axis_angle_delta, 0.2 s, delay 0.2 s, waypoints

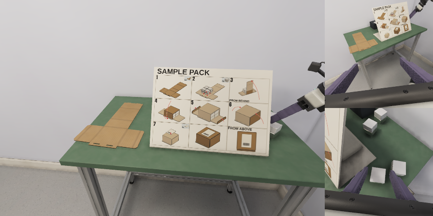R 483 -633 88, 55 13 -83, 23 -97 0, 68. L 352 244 222, 49 -70 -52, -79 -61 6, 128. Base. Head -20 29. Camera 155 -31 415, 82 -30 -49, -35 -94 0

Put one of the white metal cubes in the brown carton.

right position: 0.3 0.1 0.0; rotation: 0.20 -0.97 -0.10 0.4
base: 0.0 0.0 0.0
